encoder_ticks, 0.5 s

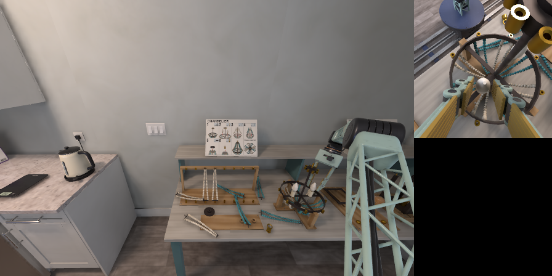R joints 38 65 52 7 88 12, 773 -523 199, -25 35 -90, 79 62 2, 42. Torso joints 166. Base. Camera 73 209 881, 91 -1 -42, -1 -100 0
2478,2789,2639,2128,3044,2186,42,166,0,0,2048

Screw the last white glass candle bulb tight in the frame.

2391,2769,2688,1910,2996,1756,42,166,0,0,2048
